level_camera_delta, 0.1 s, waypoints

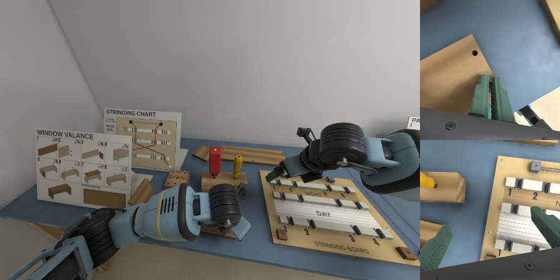R 250 362 317, -10 91 41, 97 0 24, 110. L 80 508 223, 23 96 19, 64 0 -77, 6. Base. Camera 546, 0 57 82, 100 0 0

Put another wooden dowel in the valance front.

R499500500 L500500500500500500514 B500500500
